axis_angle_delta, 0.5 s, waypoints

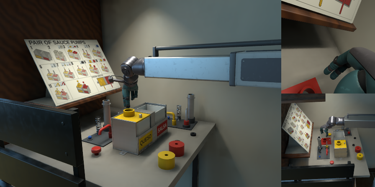R 867 -296 102, 0 0 -100, 52 -85 0, 55, tips 15 12 122, 24 82 123, 6 83 123, -8 31 78, -18 32 70. Base. Camera 385 603 388, 40 -89 -22, -91 -41 -3

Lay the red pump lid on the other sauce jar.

position: 0.0 -0.4 -7.6; rotation: -0.26 -0.10 -0.96 1.6; gripper: 5.5; thumb: 0.0 0.0 0.0; index: 0.0 0.0 0.0; middle: 0.0 0.0 0.0; ring: 0.0 0.0 -0.1; little: 0.0 0.0 0.1
base: 0.0 0.0 0.0
